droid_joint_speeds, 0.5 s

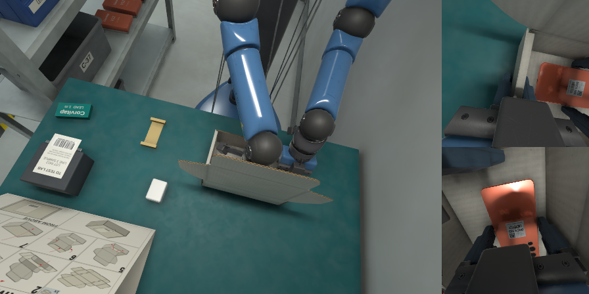R joints -27 35 40 0 -74 -62, 553 24 15, 0 -1 -100, 100 -1 0, 83. L joints -11 4 83 -5 -63 12, 544 145 23, 41 0 -91, 1 -100 0, 20. Torso joints 774. Base. Camera 765 -68 687, -39 0 -92, -22 97 10

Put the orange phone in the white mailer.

[-0.10, -0.40, 0.69, -0.21, 0.06, 0.14, 0.24, 0.00, 0.00, -0.01, 0.00, 0.00, 0.00, 0.79, 0.000, 0.000, 0.000, 0.000]
